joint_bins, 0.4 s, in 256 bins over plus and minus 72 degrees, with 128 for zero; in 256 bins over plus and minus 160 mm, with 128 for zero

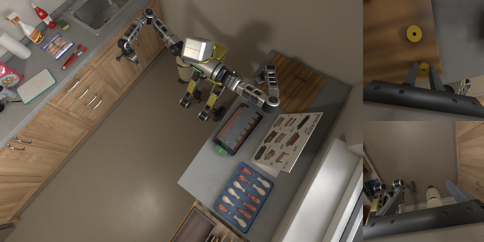R joints 23 114 -16 109 114 -90 11, 308 -458 178, 0 0 -100, 0 -100 0, 110. L joints 134 77 55 131 -91 -77 31, -172 390 33, 0 1 -100, 88 -47 0, 29. Torso joints 286. Base. Camera 679 444 1281, -20 -27 -94, -63 77 -9

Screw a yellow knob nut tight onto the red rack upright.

128 128 128 128 128 128 128 255 114 99 129 137 108 130 173 42 128 128 128 128
